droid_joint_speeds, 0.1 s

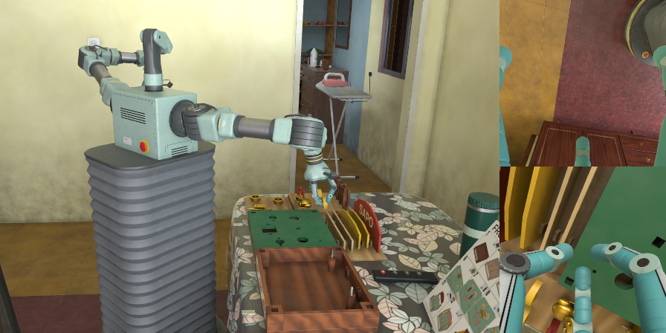R joints 105 79 -121 118 -135 87 65, 400 -469 130, 15 -17 -97, -65 72 -23, 21, tips 0 -20 147, 15 9 147, -15 9 147. L joints -4 115 6 104 -97 103 -107, 361 502 338, 0 0 -100, 0 -100 0, 142, tips 0 82 147, 71 -41 147, -71 -41 147. Torso joints 368. Base. Camera -886 -1298 737, 70 65 -30, 68 -73 1

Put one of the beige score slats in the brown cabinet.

[-0.28, 0.02, -0.04, -0.29, 0.07, -0.46, -0.12, 0.86, 0.000, 0.012, -0.003, 0.000, 0.000, 0.000, 0.000, 0.000, 0.000, 0.00, 0.00, 0.00, 0.00, 0.00, 0.00, 0.00, 0.00, 0.000, 0.000, 0.000, 0.000, 0.000, 0.000, 0.000, 0.000, 0.000, 0.000, 0.000, 0.000, 0.00]
